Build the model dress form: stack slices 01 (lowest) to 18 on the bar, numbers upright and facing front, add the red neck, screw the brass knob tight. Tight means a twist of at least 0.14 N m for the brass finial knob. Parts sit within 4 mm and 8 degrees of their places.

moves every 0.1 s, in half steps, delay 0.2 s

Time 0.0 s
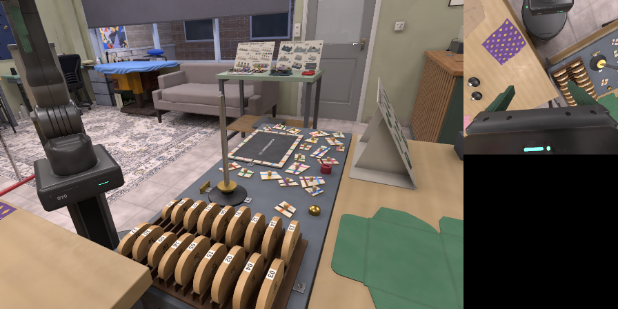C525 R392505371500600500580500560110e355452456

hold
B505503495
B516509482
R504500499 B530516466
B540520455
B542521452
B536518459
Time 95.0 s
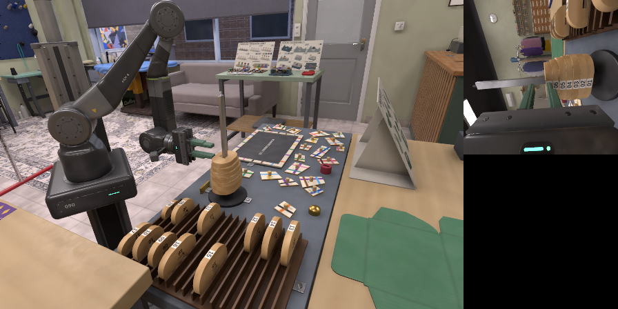C525 R481581427588500453500600500024e450491472

R477500478518496525500
R476510467524496533500
R475518461528494542500
R475522455529492543500
R478522452531492544500
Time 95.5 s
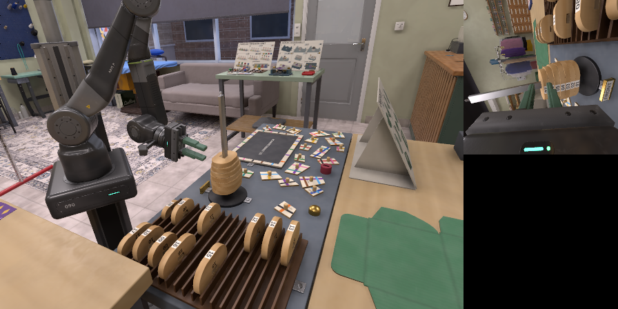C525 R474582421586531460473595517024e431471459

R480518446528494547500
R480510443528494547500
R477508447527494549500
R478506452525496548500
R477508459524498549500
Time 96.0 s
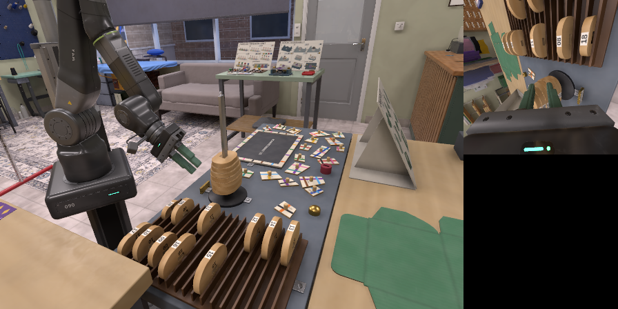C525 R469586407566572478437569535024e403457442

R473514461519502552500
R473520464516504553500
R476522469516502553500
R481528473515502547500
R482532475512502542500
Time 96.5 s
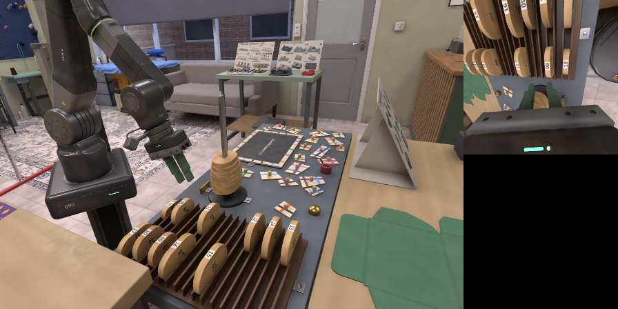C525 R463590397526596493414527544024e405459435

R486536480510502532500
R490536484506502524500
R494522492502500513500
hold
hold
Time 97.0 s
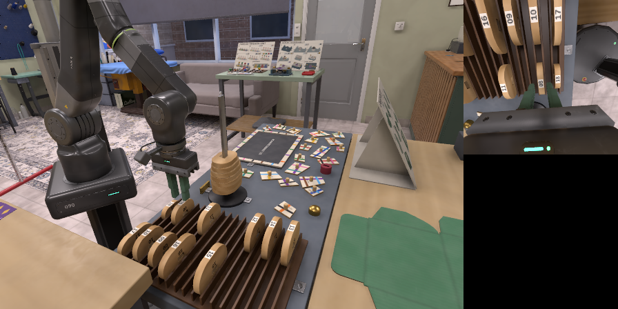C525 R461598392500600500412500547024e418466428

R497500500
R499502502
R499514502
R497528503
R499534502
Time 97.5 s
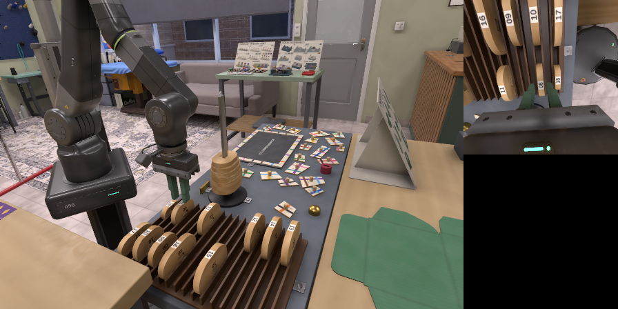C525 R461599392500600500411500547024e418466428

R499528502
R497514500
R497504500
hold
hold
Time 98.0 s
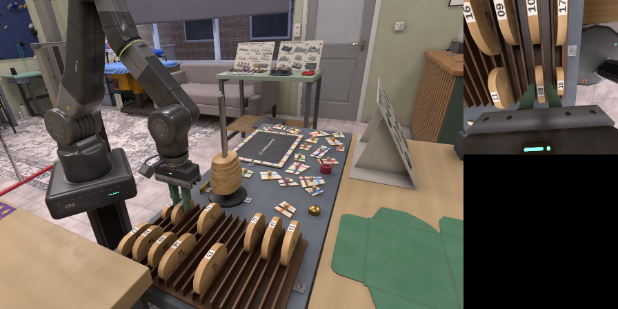C525 R460605392500600500412500547024e423469426

R499498502500500500476
hold
hold
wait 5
R497468500
R497434500
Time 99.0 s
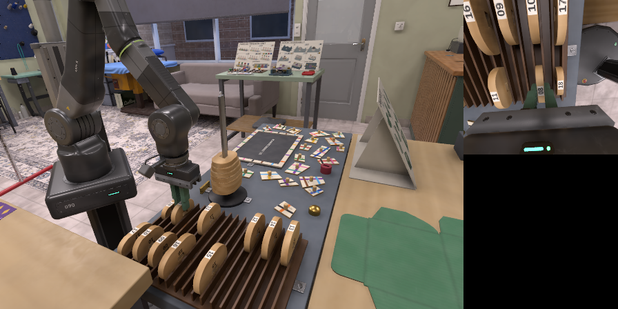C525 R461605392500600500412500547013e423469426

R497406500
R499396502500500497500
R505396504496498483500
R509408508492496467500
R512426510488496456500
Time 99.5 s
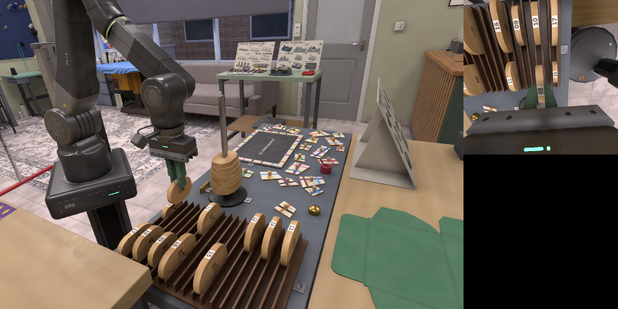C525 R461585392503600499411503546013e410461432

R518442510487496450500
R523452509486496449500
R525452508486496449500
R523446509485498450500
R521442510483500452500
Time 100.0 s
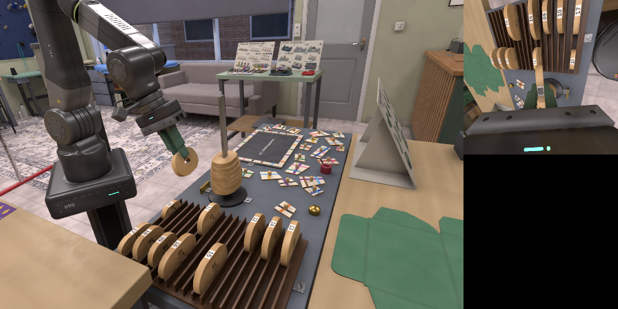C525 R467566395548587488422548540013e383453443

R520434514480502452500
R519426518480504452500
R518420525478504452500
R518414534476502454500
R521412544476504454500
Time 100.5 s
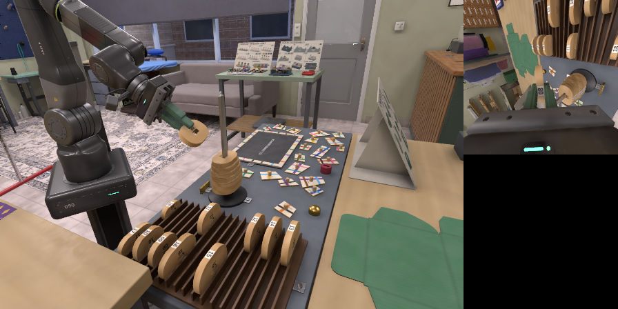C525 R471550399577559475449580530013e370452449

R523414551476506454500
R532426561477510457500
R541442569475514461500
R547472571476514472500
R548500567480510480500
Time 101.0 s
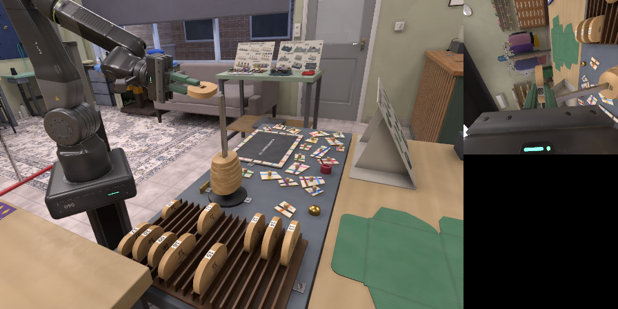C525 R478529412590516461487598512013e360452450

R536524547488506490500
R519534524494502495500
R505522507
R502508501
R498500499
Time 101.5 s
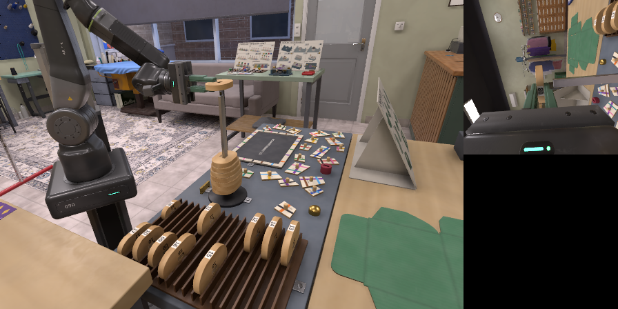C525 R487532424588500453500600500013e384453452

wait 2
R500504497
R500508497
R498510499
R498512499
R498512499
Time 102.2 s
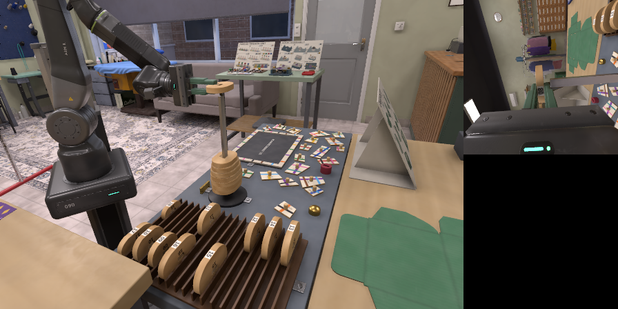C525 R487533424588500453500600500013e386453452

R498510499
R498510499
R498512499
R498512499
R498508499
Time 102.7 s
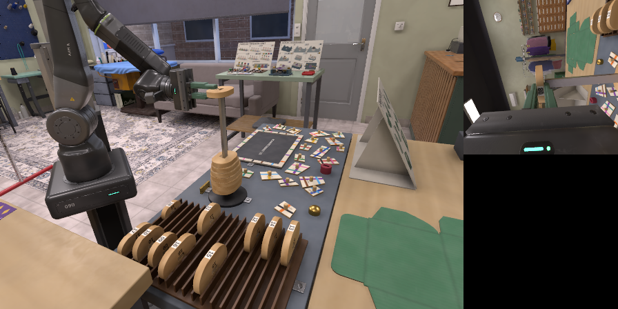C525 R487537424589500453500600500013e391454453

R498504499
hold
hold
hold
R498532499
